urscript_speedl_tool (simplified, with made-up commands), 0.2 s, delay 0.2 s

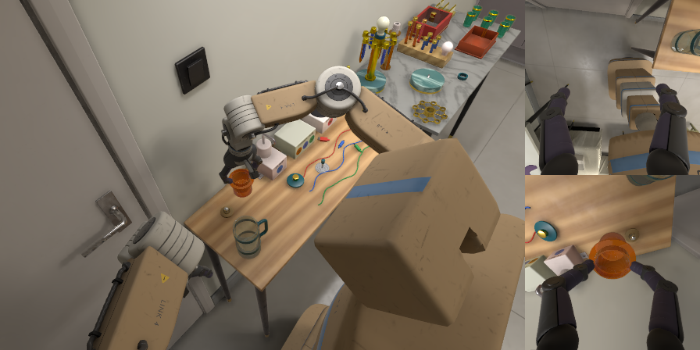R -100 812 629, -9 98 16, -89 -1 -46, 52, tips 0 -35 146, 0 34 146. L -189 709 231, 0 100 0, 56 0 83, 126, tips 0 75 146, 0 -74 147. Base. Camera 985, -4 79 61, 100 5 0

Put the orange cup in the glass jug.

right: speedl(in_tool([0.155, 0.087, -0.130, -0.06, -0.01, -0.35]), a=5)
right: rq_move(180)
right: set_thumb([0.000, 0.000, 0.000])
right: set_index([0.000, 0.000, 0.000])
left: speedl(in_tool([-0.002, -0.001, 0.000, 0.00, 0.00, 0.00]), a=5)
left: rq_move(0)
left: set_thumb([0.000, 0.000, 0.000])
left: set_index([0.000, 0.000, 0.000])
set_base([0.000, 0.000, 0.00])
